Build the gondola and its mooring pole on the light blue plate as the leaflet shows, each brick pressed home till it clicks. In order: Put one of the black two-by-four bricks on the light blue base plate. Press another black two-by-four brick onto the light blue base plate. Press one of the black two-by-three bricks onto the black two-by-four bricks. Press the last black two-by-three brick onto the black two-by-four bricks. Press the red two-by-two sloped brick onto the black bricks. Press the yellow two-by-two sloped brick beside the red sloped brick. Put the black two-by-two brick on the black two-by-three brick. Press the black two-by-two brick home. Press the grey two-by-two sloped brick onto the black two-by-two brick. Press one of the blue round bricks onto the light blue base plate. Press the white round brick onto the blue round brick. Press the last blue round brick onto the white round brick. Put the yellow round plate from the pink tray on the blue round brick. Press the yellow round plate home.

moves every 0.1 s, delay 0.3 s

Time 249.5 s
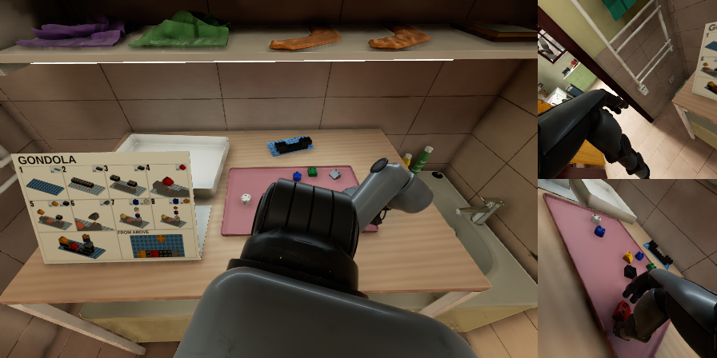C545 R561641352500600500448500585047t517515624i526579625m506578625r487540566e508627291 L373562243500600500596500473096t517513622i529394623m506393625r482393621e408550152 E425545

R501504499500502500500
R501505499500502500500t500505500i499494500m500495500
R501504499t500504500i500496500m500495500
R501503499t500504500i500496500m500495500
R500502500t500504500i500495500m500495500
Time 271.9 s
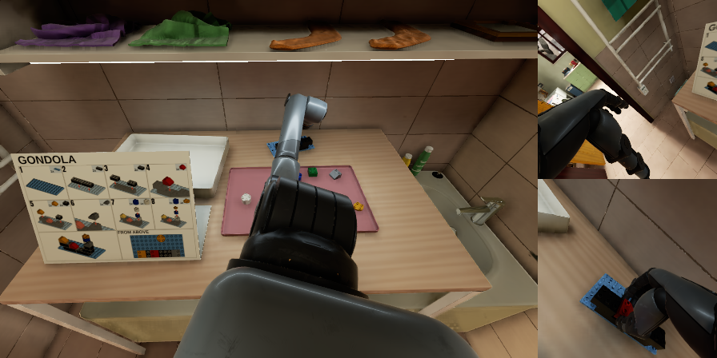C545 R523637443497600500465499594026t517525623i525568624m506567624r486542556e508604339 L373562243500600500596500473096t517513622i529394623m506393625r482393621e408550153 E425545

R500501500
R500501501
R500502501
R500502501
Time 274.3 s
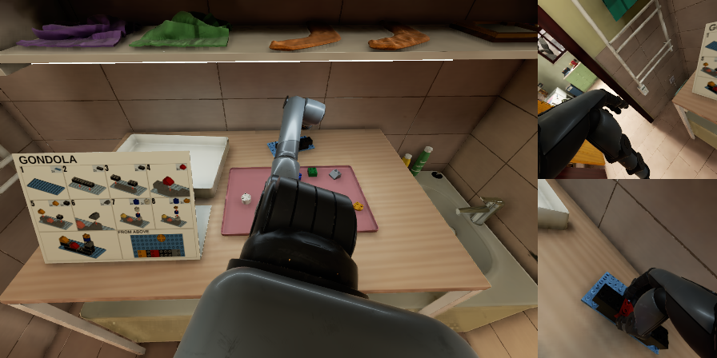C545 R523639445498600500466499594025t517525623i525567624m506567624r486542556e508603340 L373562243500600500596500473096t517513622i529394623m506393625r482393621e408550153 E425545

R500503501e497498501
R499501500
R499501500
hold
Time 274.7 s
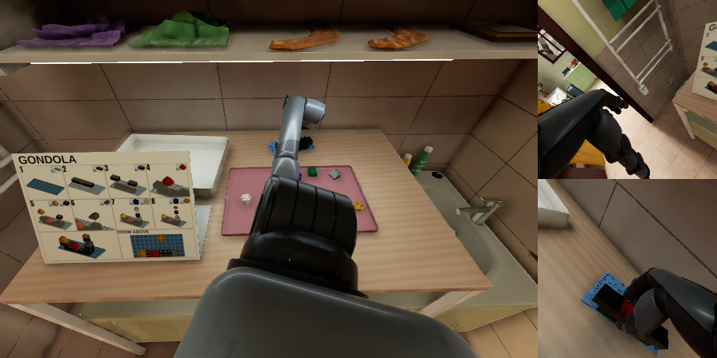C545 R523639444498600500466500594026t517525623i525567624m506567624r486542556e508603340 L373562243500600500596500473096t517513622i529394623m506393625r482393621e408550153 E425545

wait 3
R500501497
R500500494
R500500491
R500500488
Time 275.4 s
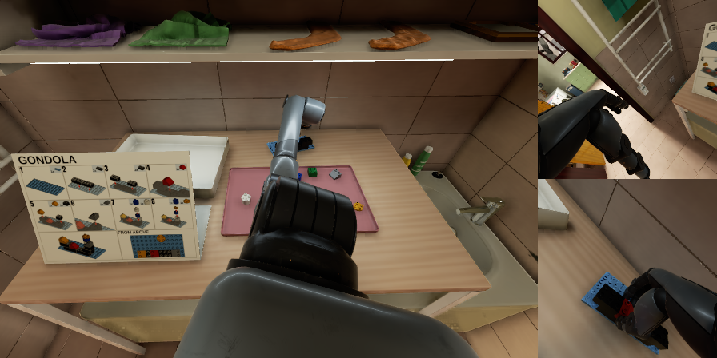C545 R523639444498600499466500594026t517525623i525567624m506567624r486542556e507603340 L373562243500600500596500473096t517513622i529394623m506393625r482393621e408550153 E425545

R501500486
R501500485
R501500489
R500500493
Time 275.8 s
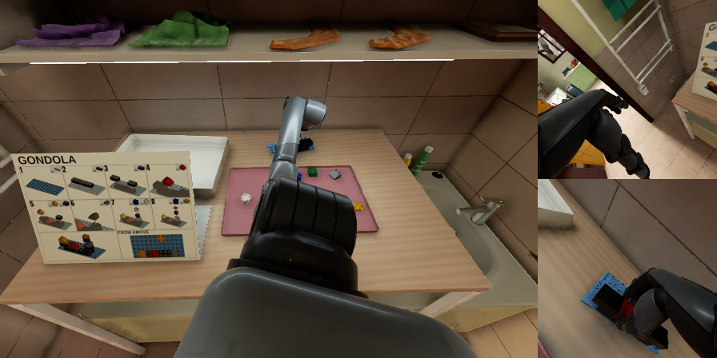C545 R523639439498600499466500594026t517525623i525567624m506567624r486542556e506607336 L373562243500600500596500473096t517513622i529394623m506393625r482393621e408550152 E425545

R500500497
R500500499
hold
hold
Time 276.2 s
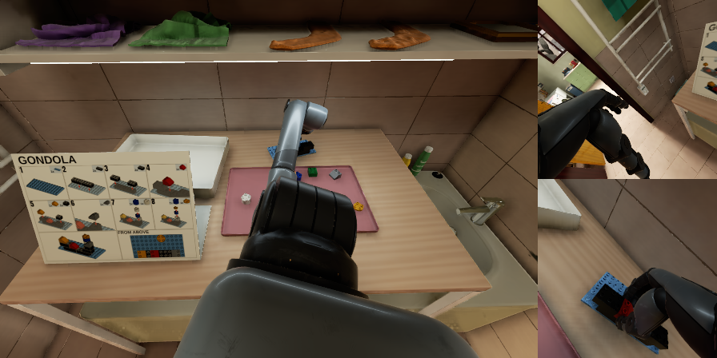C545 R523639435498600500466500594026t517525623i525567624m506567624r486542556e505609334 L373562243500600500596500473096t517513622i529394623m506393625r482393621e408550152 E425545

Rt501514497i499493499m500493498
Rt500501500i500499500m500499500
Rt500499500i500501500m500501500
Rt500499500i500502500m500502500
Rt500499500i500502500m500502500
Rt500498500i500503500m500503500
Rt500493500i501507500m500507500r500499504
Rt500495500i501505500r500498506
Rr500498507
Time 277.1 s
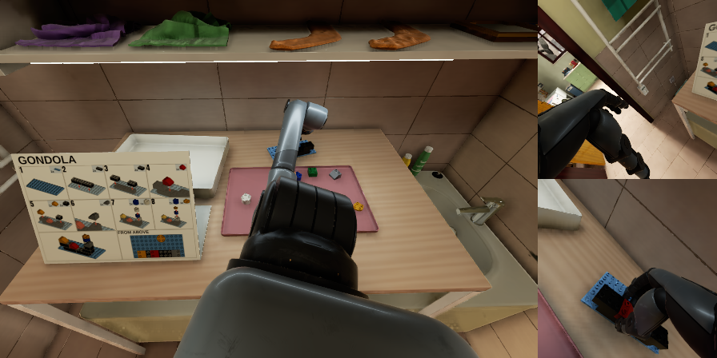C545 R523639435498600499466500594031t517522623i526570625m506570624r486542556e505609334 L373562243500600500596500473096t517513622i529394623m506393625r482393621e408550152 E425545

Ri500501500r500499506
Rr500500504
hold
R500498500r500500501
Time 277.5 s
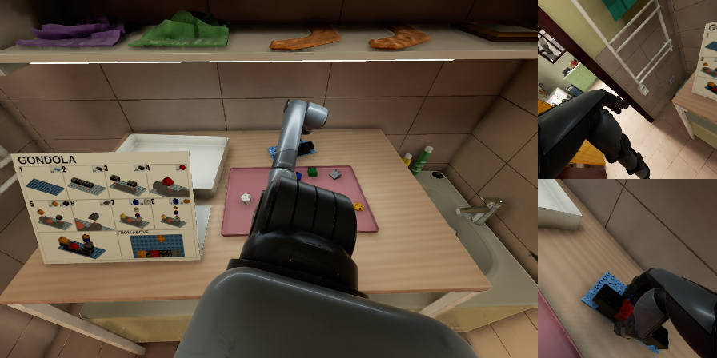C545 R523639435498600499466500594042t517517623i526576625m506576625r487540563e505609334 L373562243500600500596500473096t517513622i529394623m506393625r482393621e408550152 E425545

R500497500r500500501
R500492499
R500486496
R501481490500499500500
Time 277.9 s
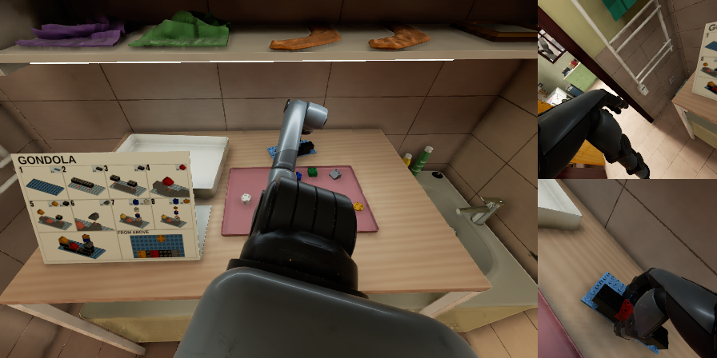C545 R523638435498600499466500594043t517517623i526576625m506576625r487540566e505609334 L373562243500600500596500473096t517513622i529394623m506393625r482393621e408550152 E425545

R502480479500498500500
R503483466500496500500
R503489453500494500500e491517476
R504495443500493499500e489520469
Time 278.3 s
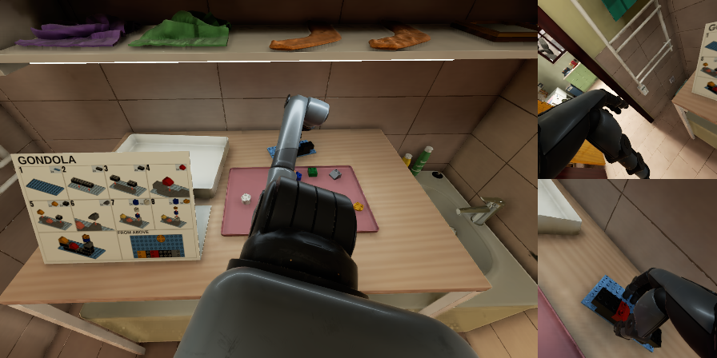C545 R524632432498600499465500594043t517517623i526576625m506576625r487540567e504610332 L373562243500600499596500473096t517513622i529394623m506393625r482393621e408550152 E425545

R504499437499493499500
R504502436499493500500
R505506439499493500500
R504510448499494500500
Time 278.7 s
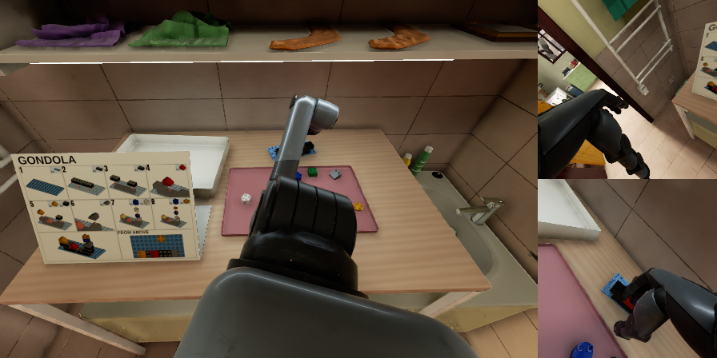C545 R525628415499600501458499591043t517517623i526576625m506576625r487540567e501616323 L373562243500600499596500473096t517513622i529394623m506393625r482393621e408550152 E425545

R503513460499495500500
R502514473499496500500e494504479
R501513486
R500510495
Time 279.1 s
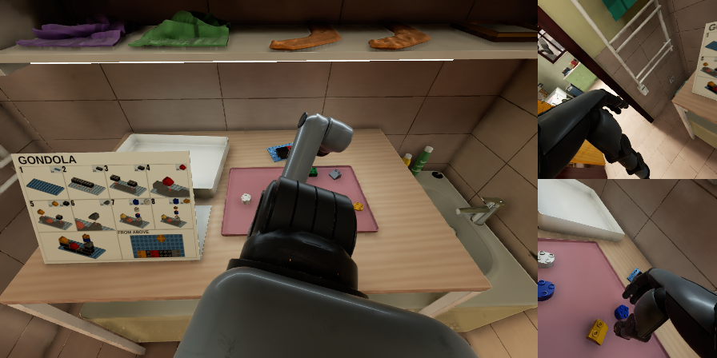C545 R526630387500600501449499586043t517517623i526576625m506576625r487540567e497624304 L373562243500600499596500473096t517513622i529394623m506393625r482393621e408550153 E425545

R501506498
R501503500
R500501500
hold
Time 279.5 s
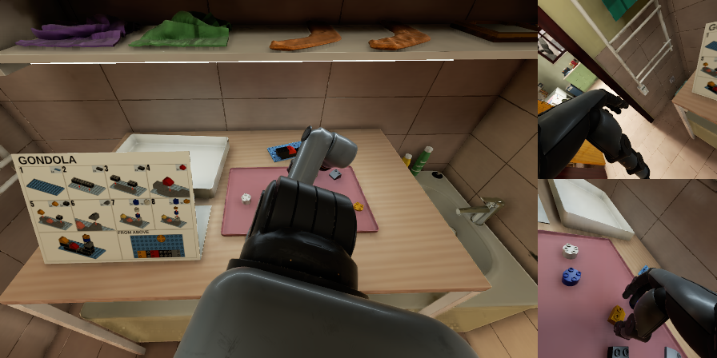C545 R527635382500600500447500585043t517517623i526576625m506576625r487540567e496625300 L373562243500600500596500473096t517513622i529394623m506393625r482393621e408550152 E425545

hold
hold
hold
R500505501
R501511501
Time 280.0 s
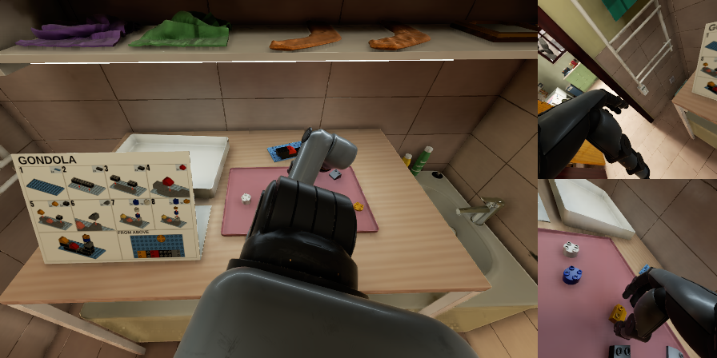C545 R527636382500600500447500585043t517517623i526576625m506576625r487540567e496625299 L373562243500600500596500473096t517513622i529394623m506393625r482393621e408550152 E425545

R501514501
R500514501
R500512500
R500509500
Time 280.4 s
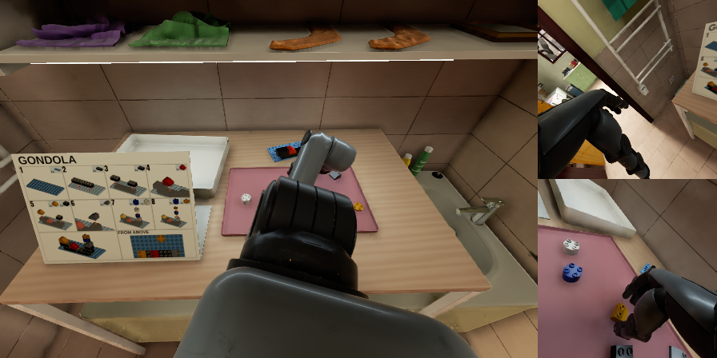C545 R527640382500600500447500585043t517517623i526576625m506576625r487540567e496625298 L373562243500600500596500473096t517513622i529394623m506393625r482393621e408550152 E425545

R500505500
R500502500
hold
hold
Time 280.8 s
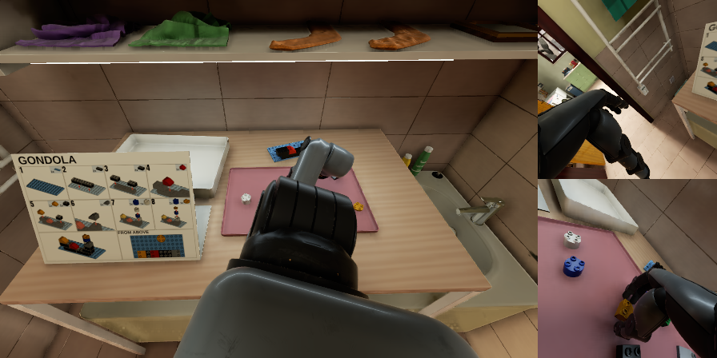C545 R527644382500600500447500585043t517517623i526576625m506576625r487540567e496625296 L373562243500600500596500473096t517513622i529394623m506393625r482393621e408550152 E425545

Rt500503500i500497500m500497500
Rt500505500i500495500m500495500
Rt500505500m500495500
Rt500504500i500495500m500495500
Rt500504500i500495500m500495500
Rt500504500i500495500m500495500
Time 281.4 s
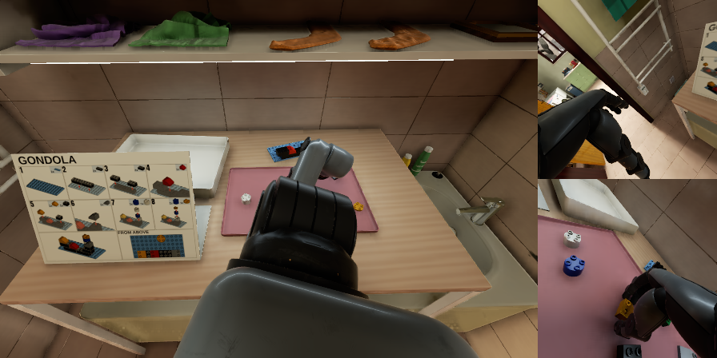C545 R527644382500600500447500585036t517520624i526572625m506573625r487540567e496625296 L373562243500600500596500473096t517513622i529394623m506393625r482393621e408550152 E425545

Rt500499500i500498500m500495500
Rt501509498i500496499m500496498r500500499
Rt502521494i499491497m500492496r500500497
Rt503530490i499487496m500489495
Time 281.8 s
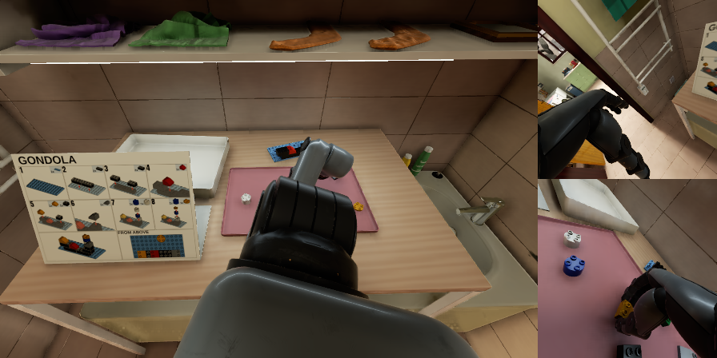C545 R527644382500600500447500585029t517522624i525568625m506568625r487540567e496625296 L373562243500600500596500473096t517513622i529394623m506393625r482393621e408550152 E425545

Rt503528491r500500497
R500499500i499486496m500487495r500500497
R500497501r500500497
R499490506r500500497
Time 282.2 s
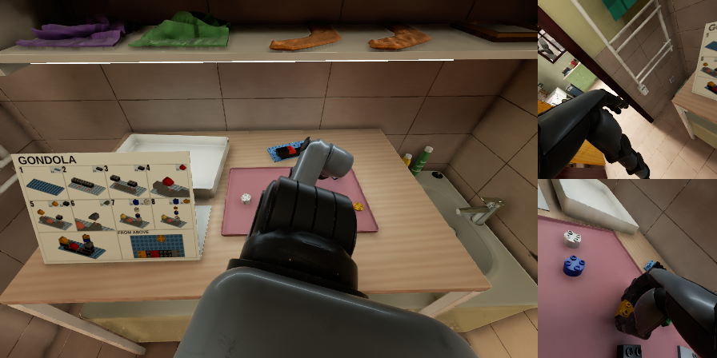C545 R527644382500600500447500585026t517525623i525567624m506567624r487540564e496625296 L373562243500600500596500473096t517513622i529394623m506393625r482393621e408550152 E425545

R496484513500502500500
R492479525500504500500r500501497
R488476537500505500500
R484477548500506500500e497487539
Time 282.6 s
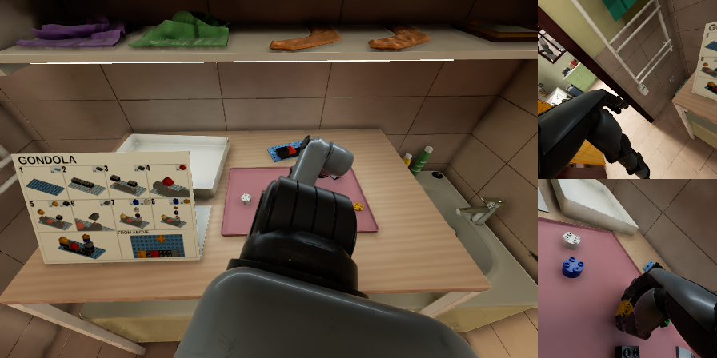C545 R527641384500600500447500585026t517525623i525567624m506567624r487540560e496625300 L373562243500600500596500473096t517513622i529394623m506393625r482393621e408550153 E425545

R482481556500507500500r500501499e496484541
R481488559500508500500e498482538
R482494557501508499500e499481533
R484498550501507499500
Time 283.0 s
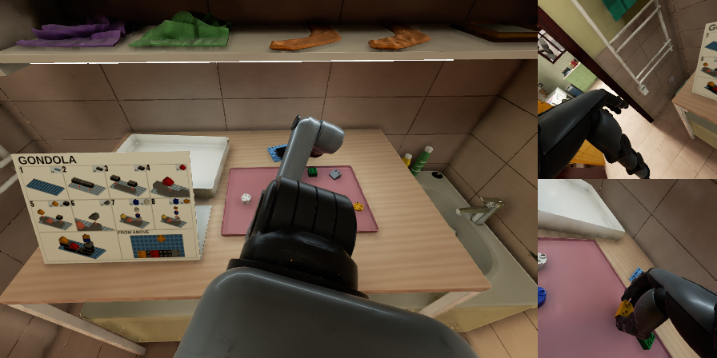C545 R521631401499600499455500589026t517525623i525567624m506567624r487541558e496620316 L373562243500600500596500473096t517513622i529394623m506393625r482393621e408550152 E425545

R486500541501506500500
R490502529501504500500
R494504517502503500500
R498506507
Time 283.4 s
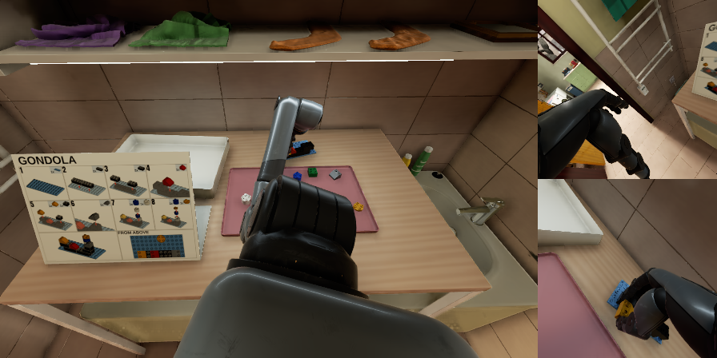C545 R514629424500600499464501593026t517525623i525567624m506567624r487542557e496612328 L373562243500600500596500473096t517513622i529394623m506393625r482393621e408550152 E425545

R499507502
R500505500
R500503500
hold
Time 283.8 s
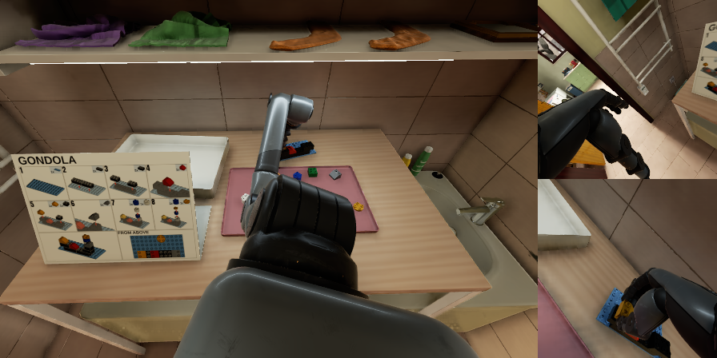C545 R512631431500600500468500595026t517525623i525567624m506567624r487542557e496611330 L373562243500600500596500473096t517513622i529394623m506393625r482393621e408550152 E425545

hold
hold
hold
hold
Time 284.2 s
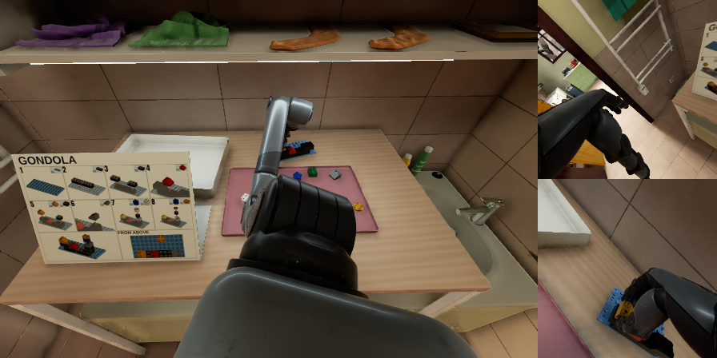C545 R512632431500600500468500595026t517525623i525567624m506567624r487542557e496611330 L373562243500600500596500473096t517513622i529394623m506393625r482393621e408550152 E425545

R500501499499499501500
R499501498499498502500
R500501499499499501500
R500501500
R500501501
R500502501
R501502501
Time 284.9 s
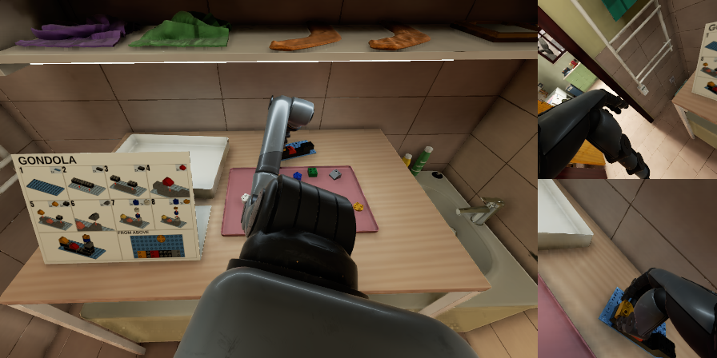C545 R511632431499600499466500594026t517525623i525567624m506567624r487542557e496611330 L373562243500600500596500473096t517513622i529394623m506393625r482393621e408550152 E425545

R501502501
R501503501
R500504500
R500506500
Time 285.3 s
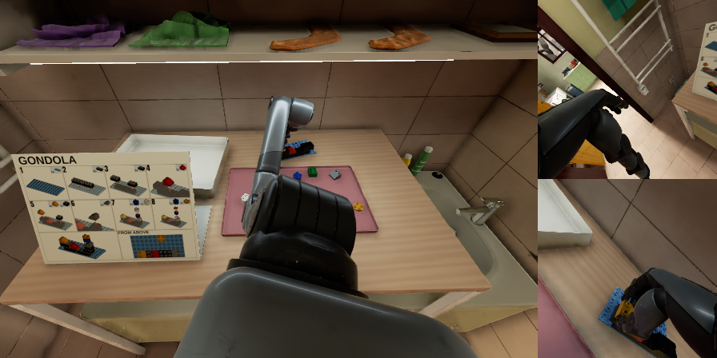C545 R512633431499600499467501594026t517525623i525567624m506567624r487542557e497611331 L373562243500600500596500473096t517513622i529394623m506393625r482393621e408550152 E425545

R500509500
R500511500
R500511500
R500511500
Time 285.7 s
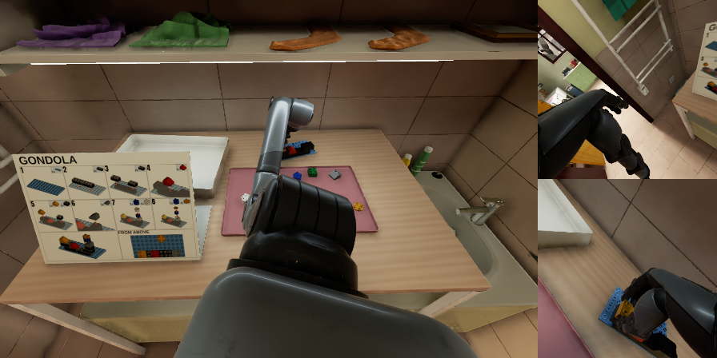C545 R512633432499600499467500594026t517525623i525567624m506567624r487542557e497611331 L373562243500600500596500473096t517513622i529394623m506393625r482393621e408550153 E425545

hold
R500507501
R500504501
R500503500
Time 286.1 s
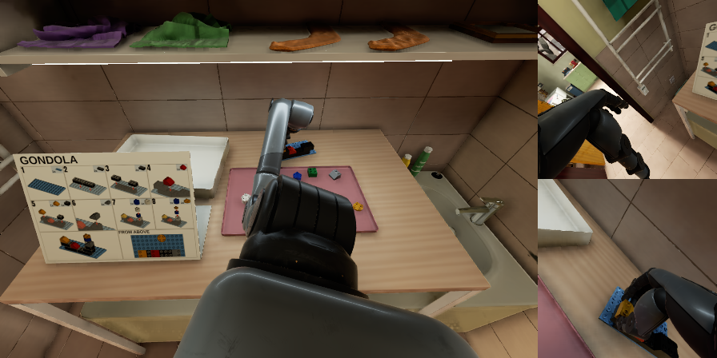C545 R512634432499600500467499594025t517525623i525567624m506567624r487542557e497611331 L373562243500600500596500473096t517513622i529394623m506393625r482393621e408550153 E425545

R500502500
R500501500
hold
hold
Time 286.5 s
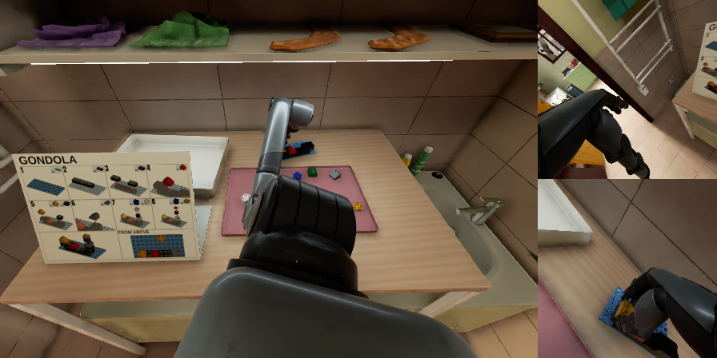C545 R512634432499600499467500594026t517525623i525567624m506567624r487542557e497611330 L373562243500600500596500473096t517513622i529394623m506393625r482393621e408550153 E425545

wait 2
Rt501514497i499493498m500494498
R500500500t500499500i500499500m500499500
Ri500501500m500501500
Rt500499500i500502500m500502500
R500498500t500499500i500503500m500502500
R500495500t500498500i500503500m500503500
R501489499t500492500i501508500m500508500r500499503
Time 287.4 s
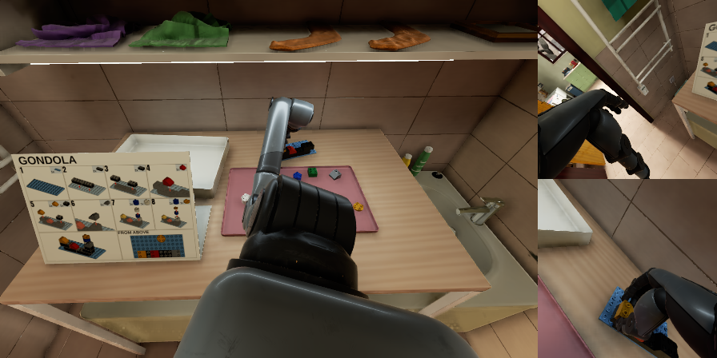C545 R512634431499600499467501594030t517522623i525569624m506568624r487542557e497611330 L373562243500600500596500473096t517513622i529394623m506393625r482393621e408550152 E425545

R503484496500502500500t500489500i501512500m500512500r500499505
R506480488500506500500m500510500r500499505
R511480478500510500500r500499506
R517486466500516500500t500499500e486511481
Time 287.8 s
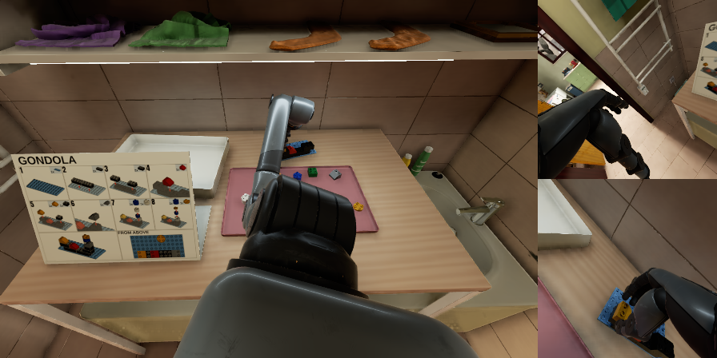C545 R512630431499600499468501595045t516515623i526577625m506577624r487541560e497610331 L373562243500600500596500473096t517513622i529394623m506393625r482393621e408550152 E425545

R523492456500521500500r500500503
R526497449499525499500
R529500445499527499500r500500501
R529504444499527499500
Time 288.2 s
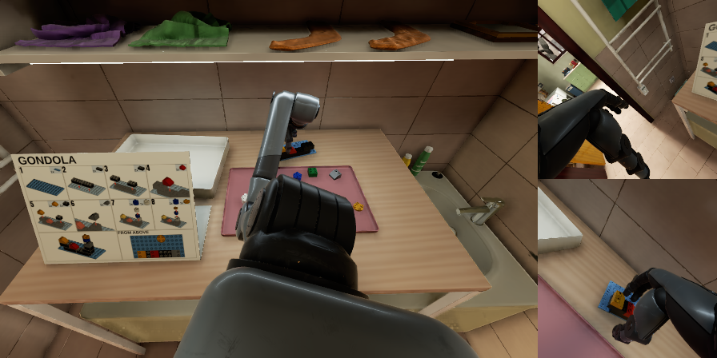C545 R519623417498600500489500599055t516511623i527582624m506582624r487540566e491615323 L373562243500600499596500473096t517513622i529394623m506393625r482393621e408550152 E425545

R529508444499527499500
R528513447499526499500
R526517452499523500500e479500467
R520519462499518500500e471492478
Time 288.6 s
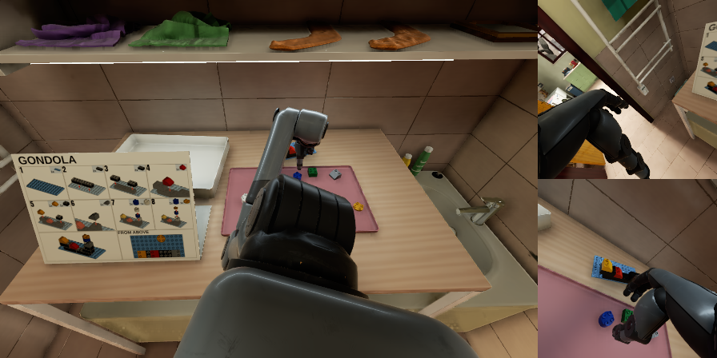C545 R531625394499600501529500596055t516511623i527582624m506582624r487540566e485620306 L373562243500600499596500473096t517513622i529394623m506393625r482393621e408550152 E425545

R514520473499514499500e469488487
R508518484499508499500e477490493
R504514492499504499500e486493497
R502509497e491495500
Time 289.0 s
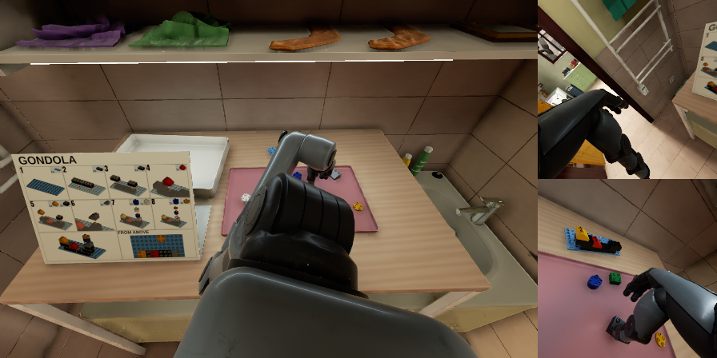C545 R540632377499600501555500584055t516511623i527582624m506582624r487540567e474618296 L373562243500600500596500473096t517513622i529394623m506393625r482393621e408550153 E425545

Re493495503
R500501501
hold
hold
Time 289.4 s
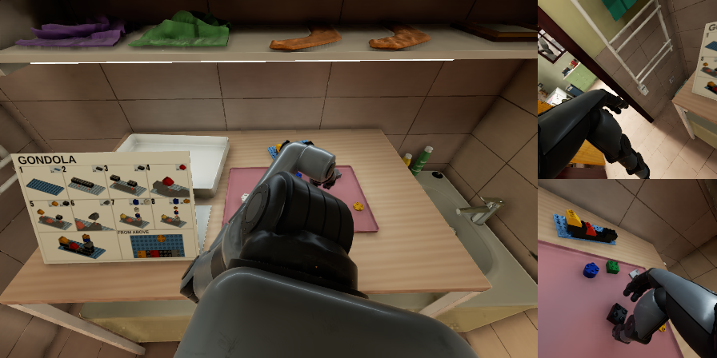C545 R541636375500600500558500582055t516511623i527582624m506582624r487540567e469615295 L373562243500600500596500473096t517513622i529394623m506393625r482393621e408550152 E425545

R500500500
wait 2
R500505499t500505500i500495500m500495500e496498500
R500511499e493495500
R500514500t500505500i500495500m500495500e490493502
R500514500t500504500i500495500m500496500e488491504
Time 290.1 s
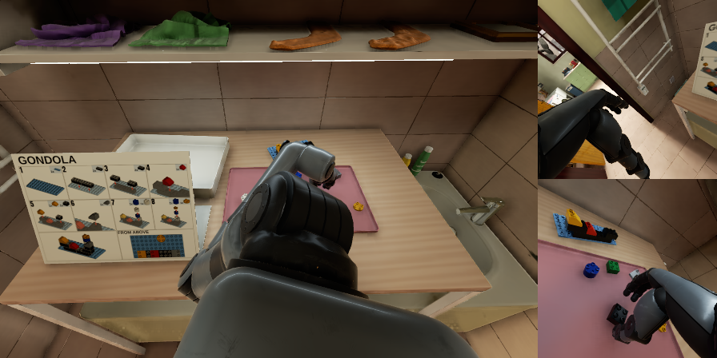C545 R541636375500600500558500582054t516511623i527582624m506582624r487540567e468615296 L373562243500600500596500473096t517513622i529394623m506393625r482393621e408550152 E425545

R500511500t500504500i500495500m500496500e490492505
R500506500t500504500i500495500m500496500e492493504
Rt500504500i500496500m500496500e493494505
R500501500t500504500i500496500m500496500e494494506
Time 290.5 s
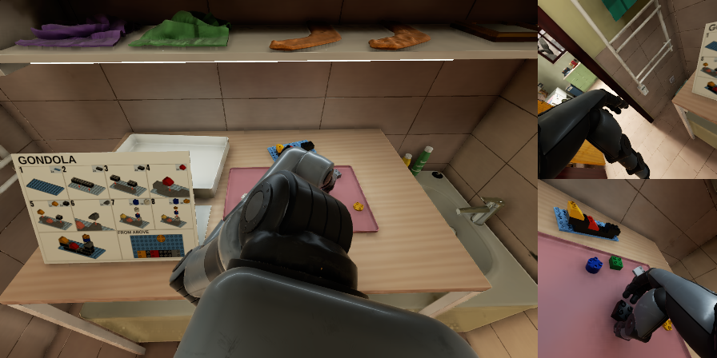C545 R541642375500600500558500582042t516517623i526575625m506575624r487540567e464612297 L373562243500600500596500473096t517513622i529394623m506393625r482393621e408550152 E425545

Rt500504500i500496500m500496500e494494506
R500500500t500504500i500496500m500496500e494493506
Rt500504500i500496500m500496500e494493506
Ri500498500m500499500e494493507
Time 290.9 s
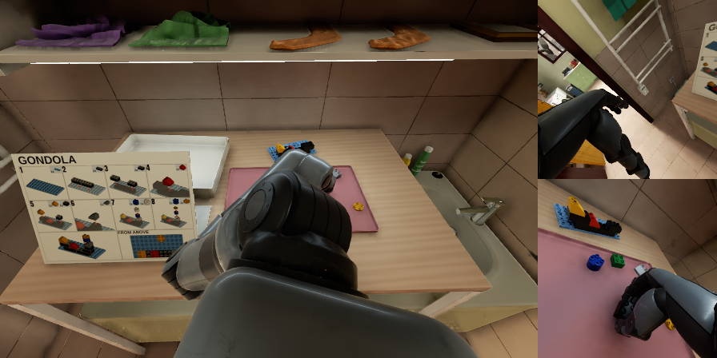C545 R541643375500600500558500582032t517522623i526570624m506570624r487540567e461609299 L373562243500600500596500473096t517513622i529394623m506393625r482393621e408550152 E425545

R500498502500499500500t502515496i500494498m500494498r500500498
R500496507500498500500t503525493i499489497m500490496r500500497e497493513
R501490518500493500500t503528491i499487496m500488495e501492524
R501484531500488500500t503528491i499485496m500486495r500500497e511496531
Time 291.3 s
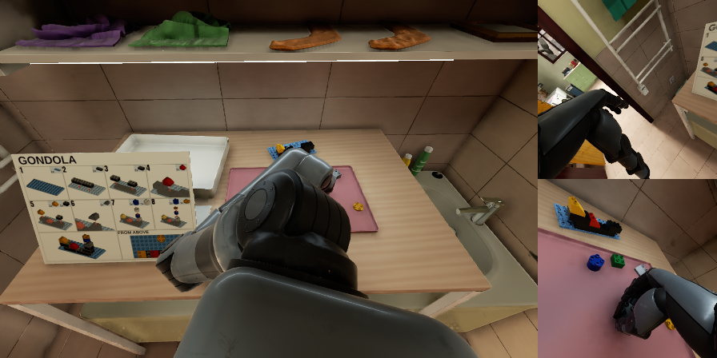C545 R541643375500600500558500582029t516523624i525568625m506568625r487540566e459607302 L373562243500600500596500473096t517513622i529394623m506393625r482393621e408550152 E425545

R501478546500481500500i499484496r500500497e524502538
R501475558500476500500t503527491r500500497e534501545
R502477565500474500500r500500497
R502481568501473501500
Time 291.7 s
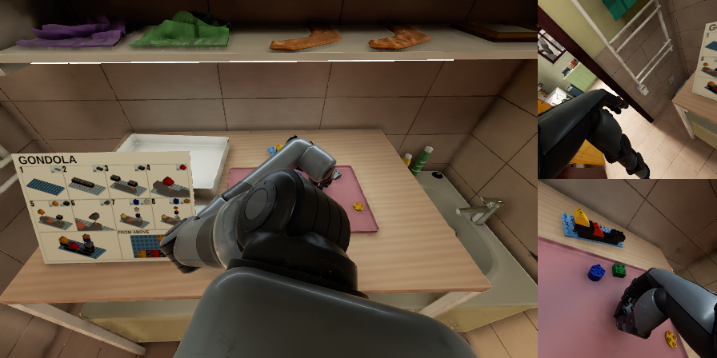C545 R541638385500600500546500589026t517525623i525567625m506568624r487540563e464605315 L373562243500600500596500473096t517513622i529394623m506393625r482393621e408550152 E425545

R501488568501472501500r500501497
R501494566501473500500
R501498561501475500500
R500500553502479501500r500501499e542475530
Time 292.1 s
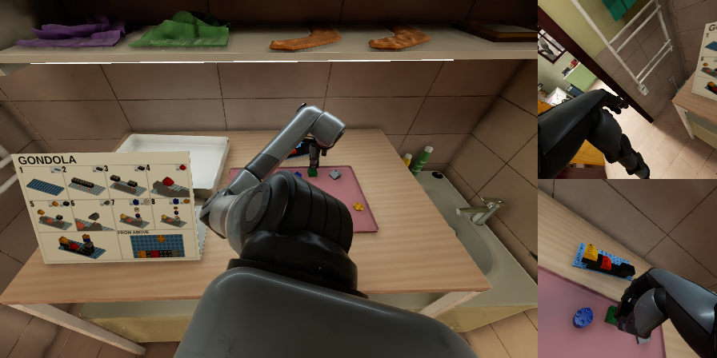C545 R542629413500600499508501600026t516525623i525567625m506567624r487540559e483602334 L373562243500600500596500473096t517513622i529394623m506393625r482393621e408550152 E425545

R500502538502485501500
R500503524502490501500
R499506512
R500507504501499500500
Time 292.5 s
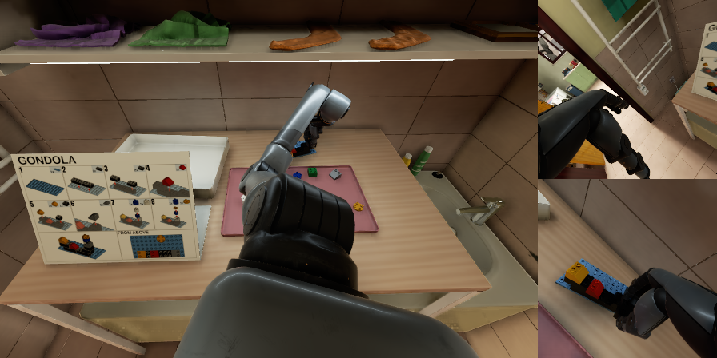C545 R542629437500600499474501597026t516525623i525567625m506567624r487542557e501593347 L373562243500600500596500473096t517513622i529394623m506393625r482393621e408550152 E425545

R499506500
R500503500
hold
R500501500
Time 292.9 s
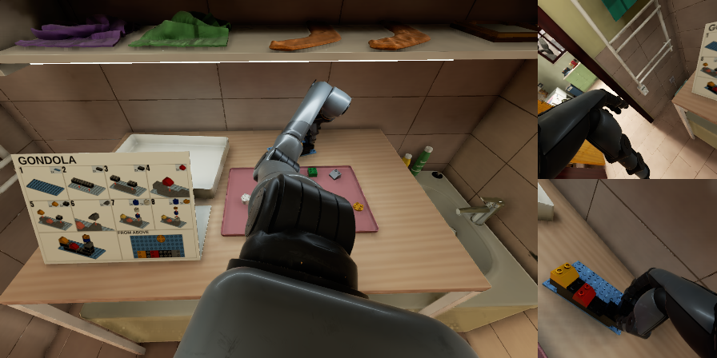C545 R542631442500600499468500595026t516525623i525567625m506567624r487542557e505592348 L373562243500600500596500473096t517513622i529394623m506393625r482393621e408550152 E425545

hold
hold
hold
R501500498501501501500
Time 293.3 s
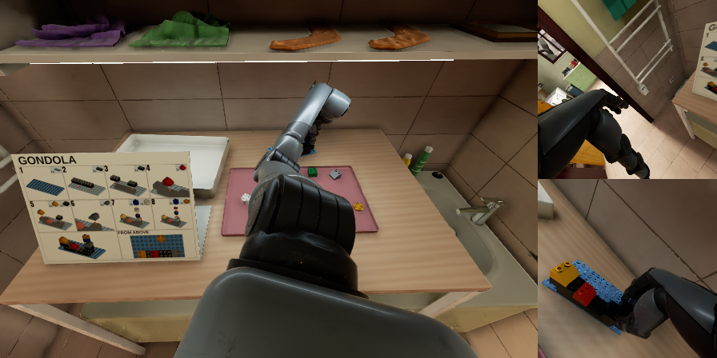C545 R542632442500600500468500595026t516525623i525567625m506567624r487542557e505592348 L373562243500600500596500473096t517513622i529394623m506393625r482393621e408550152 E425545

R501500497501502502500
R501500498
R501500500
R501501501
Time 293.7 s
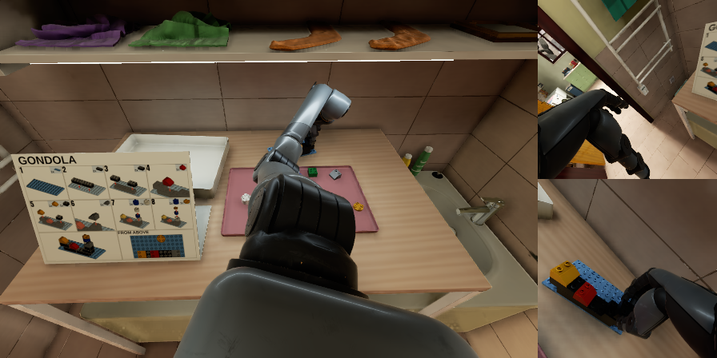C545 R542632441498600501469499595026t516525623i525567625m506567624r487542557e504592347 L373562243500600500596500473096t517513622i529394623m506393625r482393621e408550152 E425545

R501502501
R501502501
R500502501
R500503501
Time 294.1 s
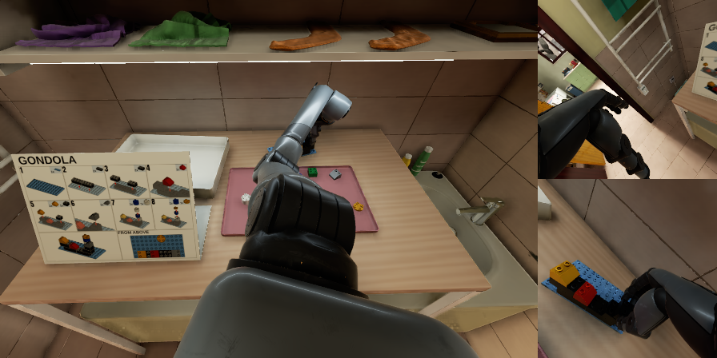C545 R543632441498600501470499595026t516525623i525567625m506567624r487542557e504592348 L373562243500600500596500473096t517513622i529394623m506393625r482393621e408550152 E425545

R500504501
R500507501
R500510500500500500500
R500512500
R500514500
